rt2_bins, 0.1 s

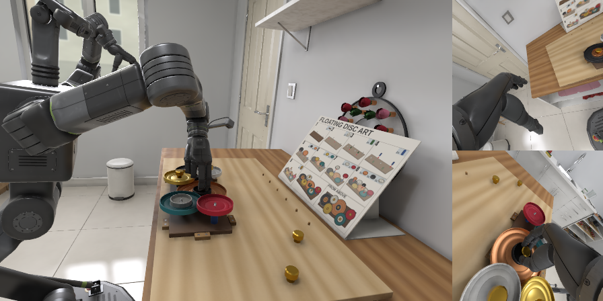R 423 -267 73, 0 0 -100, -29 -96 0, 19, tips 15 29 125, 24 63 125, 6 64 125, -10 43 56, -22 41 51. L 281 249 348, 0 0 -100, -100 0 0, 96, tips 15 12 123, 21 -106 124, 4 -106 125, -13 -107 122, -28 -104 102. Base. Camera 158 -883 372, 46 84 -27, 89 -46 7

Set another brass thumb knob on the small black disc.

0 128 128 128 129 128 160 199 128 127 128 128 129 128 128 128 128 128 128 128 128 128 128 128 128 128 128 128 128 0 128 128 128 128 128 128 128 128 128 128 128 128 128 128 128 128 128 128
